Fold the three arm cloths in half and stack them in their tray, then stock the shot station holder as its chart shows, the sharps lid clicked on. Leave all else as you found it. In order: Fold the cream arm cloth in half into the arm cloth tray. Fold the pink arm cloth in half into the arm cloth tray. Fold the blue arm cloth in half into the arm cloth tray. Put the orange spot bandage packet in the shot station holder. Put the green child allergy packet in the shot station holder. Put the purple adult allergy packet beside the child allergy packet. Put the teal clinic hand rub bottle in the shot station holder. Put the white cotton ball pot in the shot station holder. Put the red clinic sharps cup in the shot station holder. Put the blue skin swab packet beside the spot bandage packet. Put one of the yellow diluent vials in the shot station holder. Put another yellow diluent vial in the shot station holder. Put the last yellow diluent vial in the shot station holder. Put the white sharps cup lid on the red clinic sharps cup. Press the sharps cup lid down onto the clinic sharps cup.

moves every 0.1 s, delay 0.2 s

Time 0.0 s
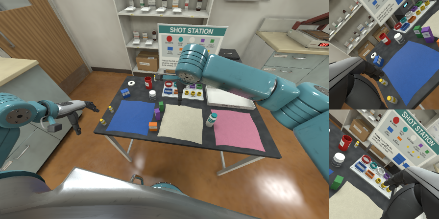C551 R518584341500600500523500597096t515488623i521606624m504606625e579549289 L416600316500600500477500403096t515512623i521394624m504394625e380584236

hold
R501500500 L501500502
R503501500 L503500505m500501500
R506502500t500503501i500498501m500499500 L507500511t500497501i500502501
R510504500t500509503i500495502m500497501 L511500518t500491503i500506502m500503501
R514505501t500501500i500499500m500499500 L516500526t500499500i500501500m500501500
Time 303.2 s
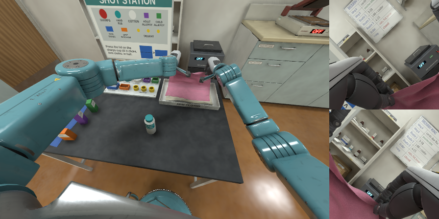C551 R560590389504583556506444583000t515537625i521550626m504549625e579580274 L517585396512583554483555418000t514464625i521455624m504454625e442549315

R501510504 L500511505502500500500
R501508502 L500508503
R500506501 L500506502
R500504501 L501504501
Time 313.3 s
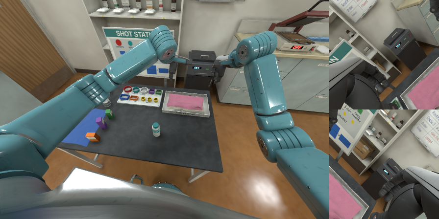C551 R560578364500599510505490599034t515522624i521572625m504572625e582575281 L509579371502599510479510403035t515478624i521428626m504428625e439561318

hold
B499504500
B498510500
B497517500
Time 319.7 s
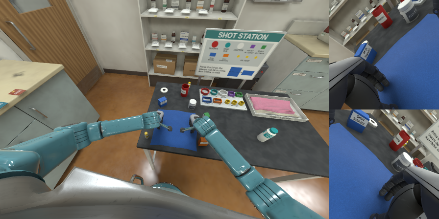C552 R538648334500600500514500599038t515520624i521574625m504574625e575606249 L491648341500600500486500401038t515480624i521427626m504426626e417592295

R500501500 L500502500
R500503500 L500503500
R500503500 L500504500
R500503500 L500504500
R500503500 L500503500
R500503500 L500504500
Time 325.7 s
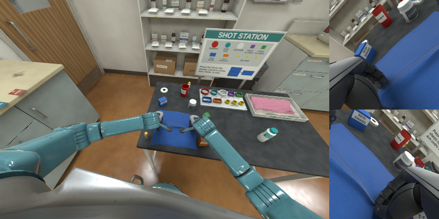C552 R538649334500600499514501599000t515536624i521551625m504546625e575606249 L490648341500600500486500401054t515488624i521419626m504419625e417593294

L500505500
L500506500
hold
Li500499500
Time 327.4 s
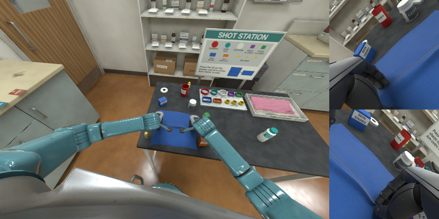C552 R538649334500600499514501599000t515536624i521551625m504546625e575606249 L490649341500600501486501401048t515486625i521424626m504421625e417593294

Lt500494499
hold
Lt500494499
Lt500495500
hold
Lt500496500
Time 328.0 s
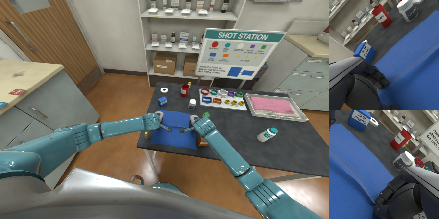C552 R538649334500600499514501599000t515536624i521551625m504546625e575606249 L490649341500600501486501401043t515481624i521424626m505421625e417593294

L499506499
Lt500495500
L499505499t501500500
Lt501494499i500506499m500502500
Lt501487497i500510498m500504499
Lt502483496i500512498m500506499
Li500510498
Lt501492499i500509499m500505500
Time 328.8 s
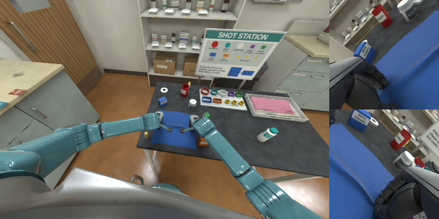C552 R538649334500600499514501599000t515536624i521551625m504546625e575606249 L490649341500600501486501401040t515479624i521424625m505422625e417593294

Li500508499
Lt500496500i500507499m500504500
Lt500496499i500508498m500505499
Lt500496499i500508499
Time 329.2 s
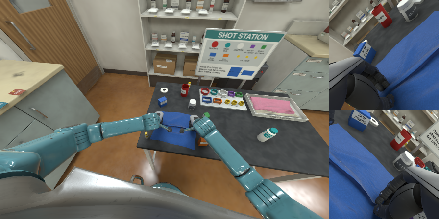C552 R538649334500600499514501599000t515536624i521551625m504546625e575606249 L490649342500600501486501401018t517463621i521432624m505427624e417593294

Lt500496499i500507499m500504500
Lt500496499
Lt499496499i500507498m500503500
Lt499496499i500508498
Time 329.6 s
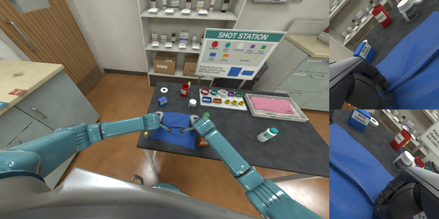C552 R538649334500600499514501599000t515536624i521551625m504546625e575606249 L490649341500600501486501401011t517460621i521437624m505432624e417593294

Lm500502500
Lt500496499m500502500
Li499507498
Lt500496499m500502500
hold
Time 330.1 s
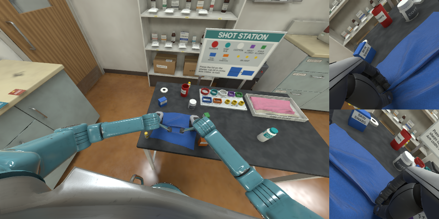C552 R538649334500600499514501599000t515536624i521551625m504546625e575606249 L490649341500600501486501401004t517457621i521439624m505435624e417593294

Ri500494498
Rt501508497 L499503498t499498500i500506499
R500500500t501509497 L499501498t499499500i500505499
L499500498
R500499500i499494498 L499499498i500505499m500502500
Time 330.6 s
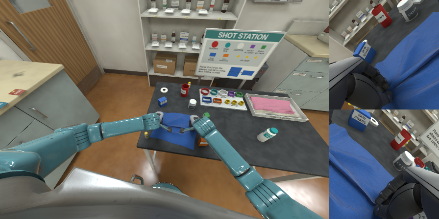C552 R538649334500600499514501599000t516536624i521550625m504546625e575606249 L490649341500600501486501401002t517456621i521441624m505436624e417593294

hold
hold
hold
hold
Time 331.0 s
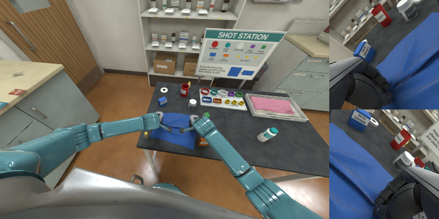C552 R538649334500600499514501599000t516536624i521550625m504546625e575606249 L490649341500600500486500401002t517457622i521442625m505438624e417593294

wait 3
R500499500 L500499500
R500497500 L500498500
R501495500 L500496500
R501494500 L500494500
R500492500 L500491500
R500489500 L500489500
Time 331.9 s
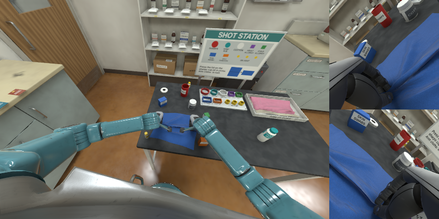C552 R538648334500600499514501599000t516536624i521550625m504546625e575606249 L490648341500600500486500401002t517457622i521442625m505438624e417593294

R500487500 L500486501
R500485500 L500484501
R500482500 L500482500
R500480500 L500481500
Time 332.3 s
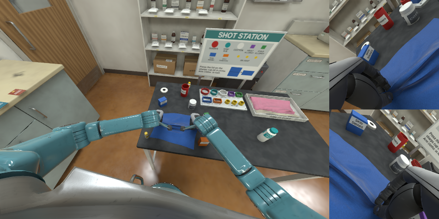C552 R538643334500600499514501599000t516536624i521550625m504546625e576605250 L490644341500600500486500401002t516457622i521442625m505438624e416592295

R500479500 L500479500
R500478500 L500477500
R500477500 L500477500e499491508
R500477500 L500477500
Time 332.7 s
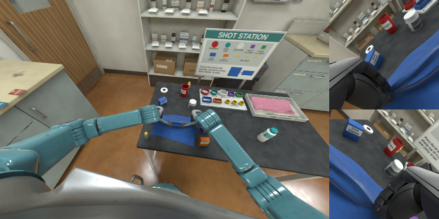C552 R538635334500600500514500599000t516536624i521550625m504546625e576604252 L490636341500600500486500401002t516457622i521442625m505438624e416590296

R500477500 L500477500
R500477500 L500477500
R500477500 L500477500
R500478500e503493512 L500477500
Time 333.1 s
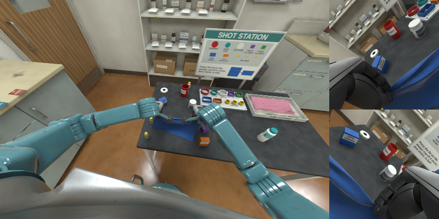C552 R538627334500600499514501599000t516536624i521550625m504546625e576603255 L490627341500600500486500401002t516457622i521442625m505438624e416587299

R500478500e508489514 L500478500
R501479500e510487514 L500479501
R500481500e506489512 L500482500
R500484500 L500483500
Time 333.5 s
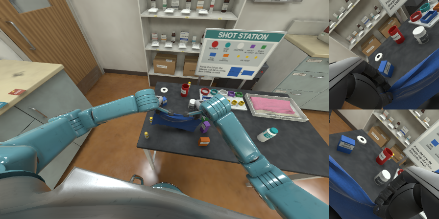C552 R538616334500600499514500599000t516536624i521550625m504546625e578599260 L490616341500600500486500401002t516457622i521442625m505438624e416584302

R500486500 L500486500
R500488500 L500488500
R500490500 L500491500
R500492501 L500492500
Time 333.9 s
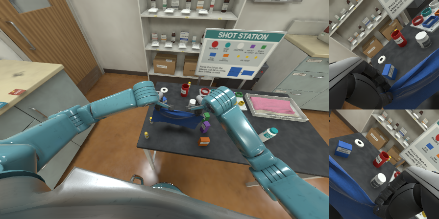C552 R538609334500600499514501599000t516536624i521550625m504546625e579596264 L490609341500600500486500401002t516457622i521442625m505438624e417582304

R500495500 L500494500
R500497500
L500499500
hold
